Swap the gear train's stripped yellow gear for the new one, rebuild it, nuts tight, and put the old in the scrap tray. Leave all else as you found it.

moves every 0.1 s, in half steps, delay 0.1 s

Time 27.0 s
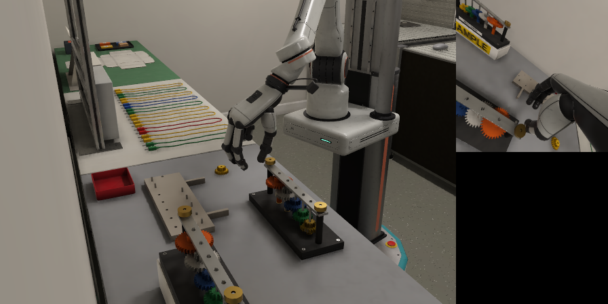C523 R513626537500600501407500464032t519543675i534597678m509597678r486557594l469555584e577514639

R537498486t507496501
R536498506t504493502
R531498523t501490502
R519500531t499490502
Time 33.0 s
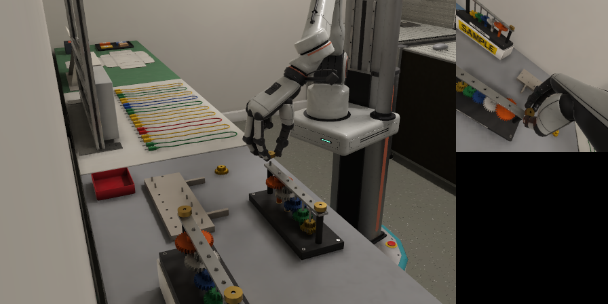C523 R525622542500600500407500464018t522547676i534584678m509587678r486559581l469559573e582511648

hold
R495488509r500502498l500500499
R486478520
R472482544500500500500
R459498562
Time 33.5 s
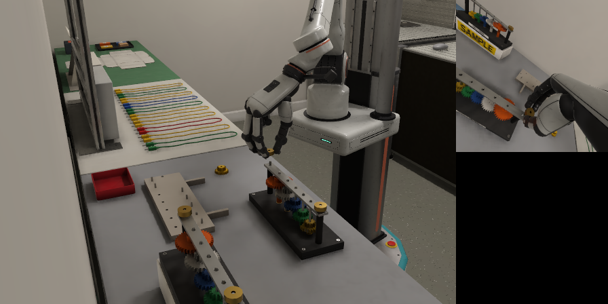C523 R523619544500600500407500464018t522547676i534584678m509587678r486561579l469559572e582510652

R463528558t501511497m500494497
R477554538t501512497i499494498m500493497
R488572521t501514496i499493498
R498578509t501515496
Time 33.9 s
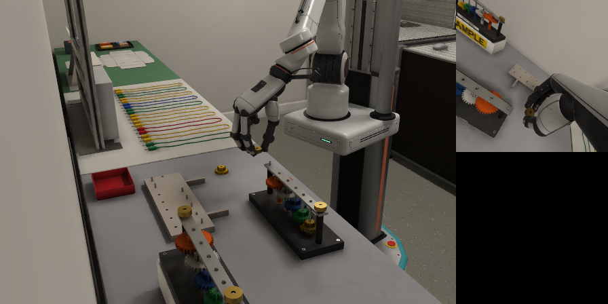C523 R516627555501600500407501464018t521547676i534584678m509587678r486561579l469559572e581510652

R503582503m499493497
R502578501
R502568501
R502558501t501510497i499494498m500495498
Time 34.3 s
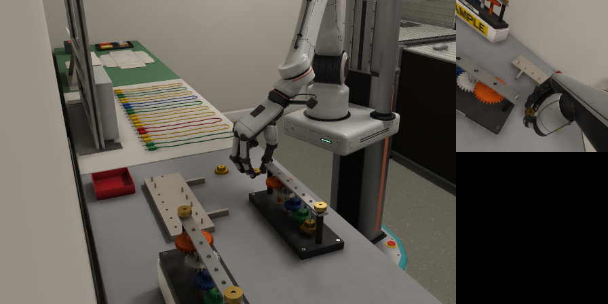C523 R516645555501600500407501464017t521548676i534584678m508586677r486561579l469559572e577513642

R502540501t500503499i499498499m500498499
R500524503t500499500i500501500m500501500
Rt500499500m500502500
Rt500499500i500502500m500502500
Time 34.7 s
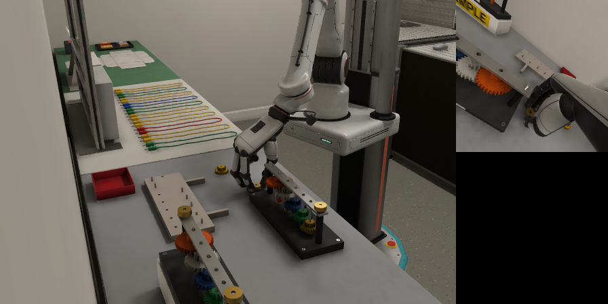C523 R516653555500600500407500464019t521546676i534585678m508587677r486561579l469559572e575515638

R502502501t500498500i500503500m500503500
Rt500494500i500508500m500506500r500499502l500499502
Rt501489500i500513500m501509500
Rt501489500i499512500m501506500r500497508l500499506
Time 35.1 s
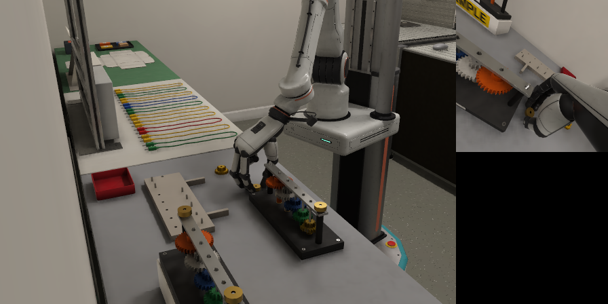C523 R516653555500600500407500464028t521543676i534590678m508593677r486560580l468558573e575515638

Rt501491500i499509500m501501500r500498506l502496506
Rr500496506l502498507
Rt500504500i500501500r500499507l501499506
R500492503t500512499i500495500m499498499r500501503l500501502
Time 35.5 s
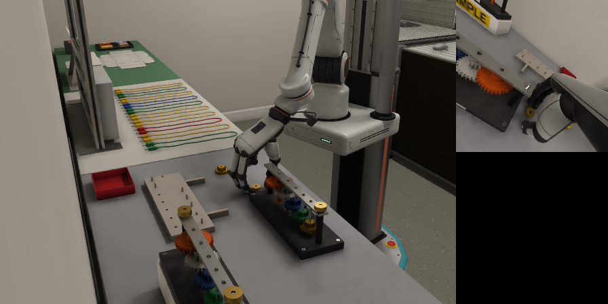C523 R516653555500600500407500464044t522533676i533600677m509596677r486556588l470555581e575515638

R499476502t501518497i500492499m499495498r500501497l501501497
R499456502
R499434502t499492502i501501501m500502502r500500503l500500503
R499420502r500500503l500498504
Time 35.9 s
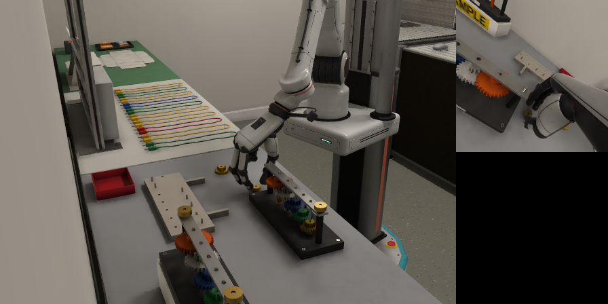C523 R516648555500600500407500464022t523550674i533593677m508592676r486557588l470556580e576513641

R499414502r500500503l500499503
R500416500r500500503l500500502
R501416498
R508426481
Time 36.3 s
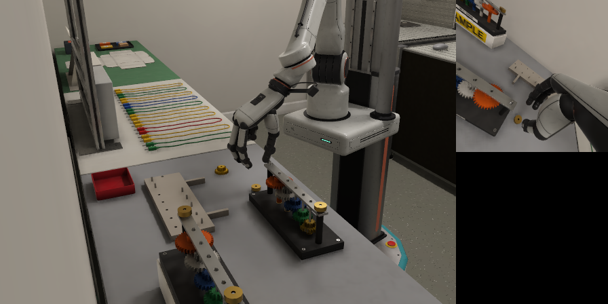C523 R516628555500600499407500464037t521537677i534596678m509596678r486557593l469555585e582510654

R521448452
R531472424
R537488411
R539496408
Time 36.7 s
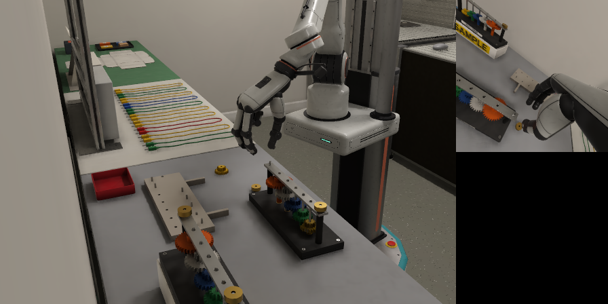C523 R521618543500600500407500465038t521537677i534596678m509596678r486557594l469555585e581511647

R539498408
R539498408
R539496408
R538496410
